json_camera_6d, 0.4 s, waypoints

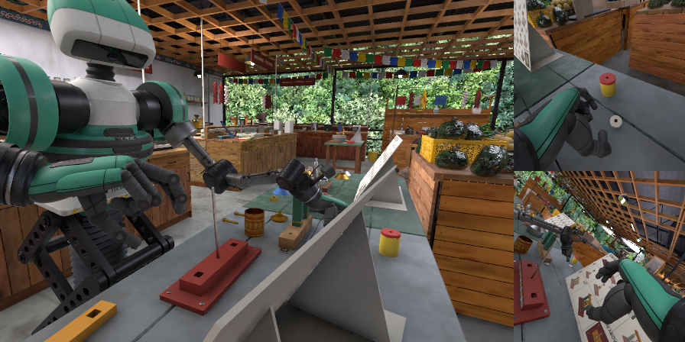R -139 69 365, 52 75 41, 74 -63 23, 56, tips 15 12 124, 24 82 125, 6 83 125, -10 40 66, -21 39 60. L 229 176 673, 26 94 -21, -82 11 -56, 28, tips 16 -17 106, 16 -77 108, 7 -44 74, -10 -40 66, -22 -39 60. Base. Camera 336, 1 -98 -19
{"right": {"position": [-0.139, 0.069, 0.365], "rotation": [-0.427, -0.185, 0.885, 0.741, -0.632, 0.225], "gripper": 0.056, "thumb": [0.015, 0.012, 0.124], "index": [0.024, 0.082, 0.125], "middle": [0.006, 0.083, 0.125], "ring": [-0.010, 0.040, 0.066], "little": [-0.021, 0.039, 0.060]}, "left": {"position": [0.229, 0.176, 0.673], "rotation": [0.502, -0.318, -0.804, -0.824, 0.107, -0.557], "gripper": 0.028, "thumb": [0.016, -0.017, 0.106], "index": [0.016, -0.077, 0.108], "middle": [0.007, -0.044, 0.074], "ring": [-0.010, -0.040, 0.066], "little": [-0.022, -0.039, 0.060]}, "base": [0.000, 0.000, 0.000]}

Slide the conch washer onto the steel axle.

{"right": {"position": [-0.139, 0.069, 0.365], "rotation": [-0.427, -0.185, 0.885, 0.741, -0.632, 0.225], "gripper": 0.057, "thumb": [0.015, 0.011, 0.124], "index": [0.024, 0.083, 0.125], "middle": [0.006, 0.083, 0.125], "ring": [-0.010, 0.040, 0.066], "little": [-0.021, 0.039, 0.060]}, "left": {"position": [0.252, 0.225, 0.653], "rotation": [0.496, -0.324, -0.805, -0.828, 0.101, -0.551], "gripper": 0.028, "thumb": [0.016, -0.018, 0.106], "index": [0.016, -0.077, 0.108], "middle": [0.007, -0.044, 0.074], "ring": [-0.010, -0.040, 0.066], "little": [-0.022, -0.039, 0.060]}, "base": [0.000, 0.000, 0.000]}
